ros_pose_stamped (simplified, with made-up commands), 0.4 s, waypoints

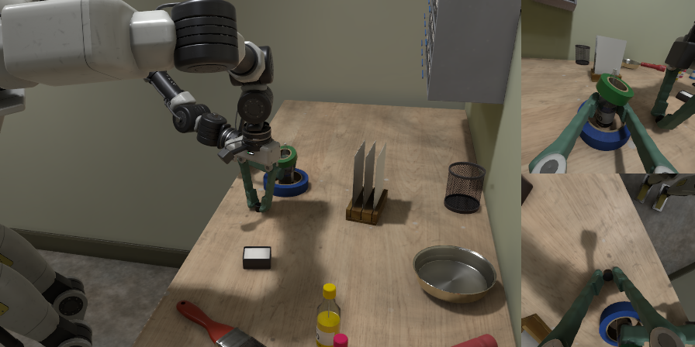R 575 -246 19, 0 0 -100, -53 85 0, 18. L 677 -159 50, 50 -85 -19, -86 -51 0, 34. Camera 202 -1286 670, 30 83 -46, 93 -36 -3
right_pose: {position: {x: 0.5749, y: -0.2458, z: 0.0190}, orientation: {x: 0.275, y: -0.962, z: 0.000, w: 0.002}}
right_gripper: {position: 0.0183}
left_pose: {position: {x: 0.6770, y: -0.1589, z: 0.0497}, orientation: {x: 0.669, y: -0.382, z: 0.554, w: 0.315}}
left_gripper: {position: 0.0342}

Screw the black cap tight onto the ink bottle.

right_pose: {position: {x: 0.5749, y: -0.2458, z: 0.0245}, orientation: {x: 0.274, y: -0.962, z: 0.000, w: 0.001}}
right_gripper: {position: 0.0143}
left_pose: {position: {x: 0.6769, y: -0.1589, z: 0.0499}, orientation: {x: 0.669, y: -0.382, z: 0.554, w: 0.315}}
left_gripper: {position: 0.0281}
